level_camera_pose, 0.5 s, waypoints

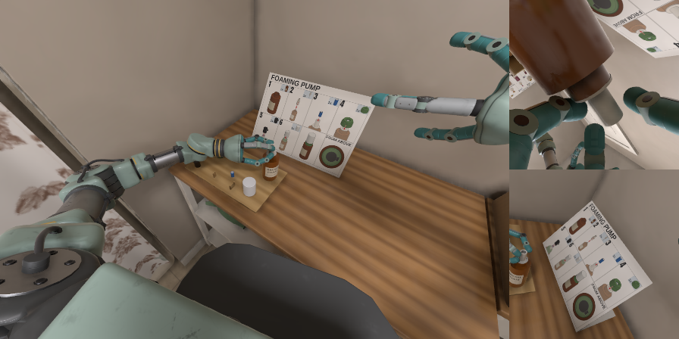R 267 139 292, -31 29 91, 95 4 31, 142, tips 0 -82 147, 71 41 147, -71 41 147. L 51 414 469, 100 4 -2, 2 -4 100, 28, tips 0 36 147, 13 -8 146, -14 -7 146. Base. Head 20 47. Camera 1366, 0 73 68, 100 0 0
R567535323469529591595504531142t500500500i500500500m500500500 L513603367600504498502496600028t500500500i500500500m500500500 B500500500 E500500

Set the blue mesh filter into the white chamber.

L511595367599510497503496600029t500501500m500500499
